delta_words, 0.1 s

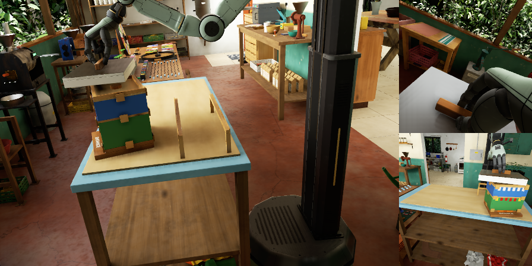R -401 216 1247, 0 97 -23, -100 -1 -1, 12, tips 19 40 148, 31 71 150, 9 72 149, -14 52 67. Base. Camera 1403, -3 40 91, 100 8 0

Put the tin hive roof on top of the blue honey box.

R right 22 down 5 near 27 ccw 9 close 12t503523492i498488496m498489496r500500500 B500500500
